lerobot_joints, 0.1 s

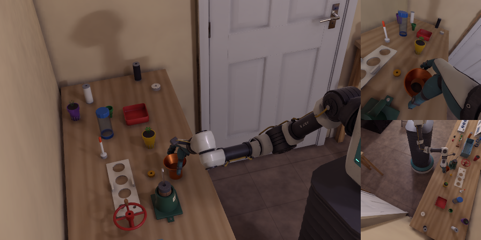R joints 9 34 94 -7 -88 105, 452 -537 914, 38 -6 -92, -16 -99 0, 96, tips 15 -14 122, 24 104 124, 6 106 125, -10 41 59, -22 40 54. Torso joints 391. Base. Camera 861 545 2097, -29 -71 -64, -91 42 -5
{"j1.pos": 9.2, "j2.pos": 33.6, "j3.pos": 93.9, "j4.pos": -6.7, "j5.pos": -88.0, "j6.pos": 105.5, "grip.pos": 100, "thumb_x.pos": 15.4, "thumb_y.pos": -13.6, "thumb_z.pos": 122.4, "index_x.pos": 23.6, "index_y.pos": 104.2, "index_z.pos": 124.4, "middle_x.pos": 6.3, "middle_y.pos": 106.3, "middle_z.pos": 125.0, "ring_x.pos": -9.8, "ring_y.pos": 41.3, "ring_z.pos": 59.4, "little_x.pos": -21.8, "little_y.pos": 40.2, "little_z.pos": 53.8, "t1.pos": 390.7, "forward.pos": 0.0, "left.pos": 0.0, "turn_left.pos": 0.0}

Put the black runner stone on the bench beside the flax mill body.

{"j1.pos": 9.2, "j2.pos": 33.6, "j3.pos": 93.9, "j4.pos": -6.7, "j5.pos": -88.0, "j6.pos": 105.5, "grip.pos": 100, "thumb_x.pos": 15.2, "thumb_y.pos": -13.0, "thumb_z.pos": 123.1, "index_x.pos": 23.6, "index_y.pos": 105.1, "index_z.pos": 123.8, "middle_x.pos": 6.3, "middle_y.pos": 107.0, "middle_z.pos": 124.6, "ring_x.pos": -9.8, "ring_y.pos": 40.9, "ring_z.pos": 63.7, "little_x.pos": -21.9, "little_y.pos": 40.7, "little_z.pos": 56.2, "t1.pos": 390.7, "forward.pos": 0.0, "left.pos": 0.2, "turn_left.pos": 0.0}
